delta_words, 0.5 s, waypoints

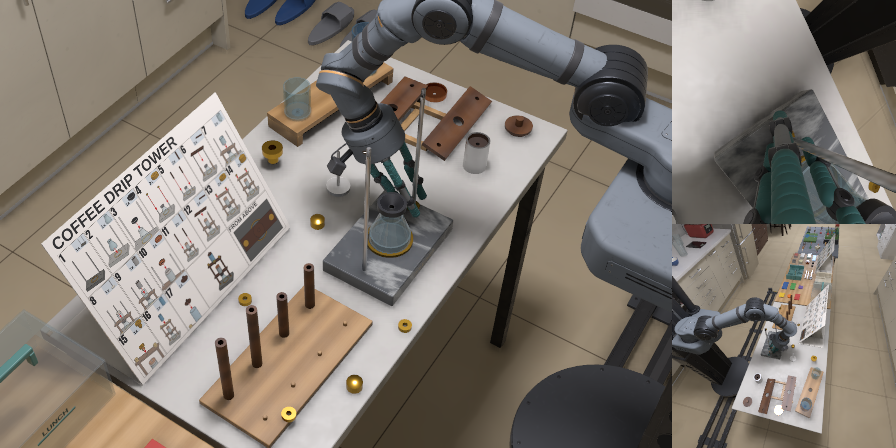R 141 1315 1233, 44 89 -15, 84 -46 -29, 38. Base. Camera 1369, 0 74 67, 100 0 0

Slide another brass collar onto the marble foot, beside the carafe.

R left 41 up 50 away 12 tipaway 0 open 1 B500500500
